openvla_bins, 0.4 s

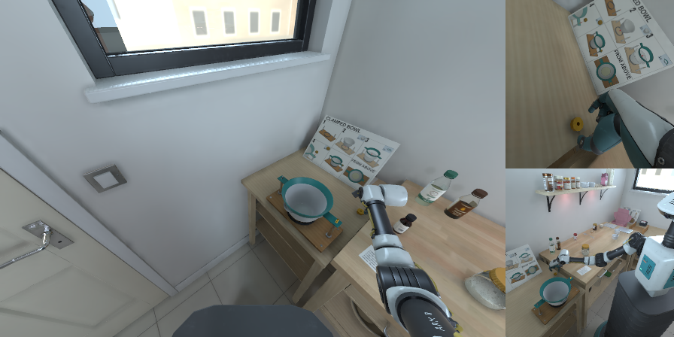R 523 176 790, 14 77 62, 24 -64 73, 32, tips 15 14 124, 15 79 125, 6 44 75, -10 40 66, -22 39 60. Base. Head 0 41. Camera 719, 0 -75 -66

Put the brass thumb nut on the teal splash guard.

129 129 128 128 128 128 84 128 128 128 128 128 128 128 128 128 128 128 128 128 128 128 128 128 128 128 128
